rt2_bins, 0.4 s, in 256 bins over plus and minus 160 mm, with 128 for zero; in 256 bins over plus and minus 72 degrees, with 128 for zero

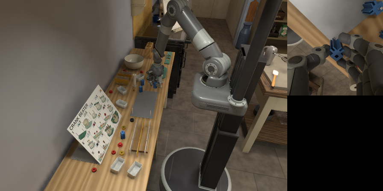R 455 -288 113, 4 -4 -100, 77 -63 5, 19, tips 0 -19 175, 30 15 176, 0 23 178, -30 15 177. Base. Camera 189 1060 1036, 21 -77 -61, -96 -27 1

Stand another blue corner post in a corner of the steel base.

0 128 128 119 128 128 128 249 128 128 128 128 128 128 128 128 128 128 128 128 128 128 128
